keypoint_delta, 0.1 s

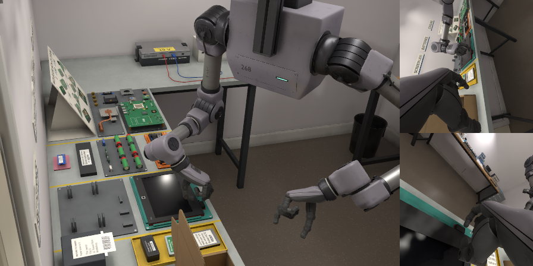R 41 944 1164, 2 97 -25, 100 0 7, 13, tips 16 29 109, 23 69 116, 5 44 74, -11 40 66, -27 38 59. L 295 841 940, -34 82 -46, 80 0 -59, 49, tips 15 -3 125, 24 -90 126, 5 -43 75, -11 -40 67, -27 -38 60. Base. Camera 978, 3 51 86, 100 -5 0

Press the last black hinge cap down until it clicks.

R504466514495499499504499499t499495500i500501495m500500500r500500500l500500500 L500500500504501498496501503t500500500i500500500m500500500r500500500l500500500 B500500500
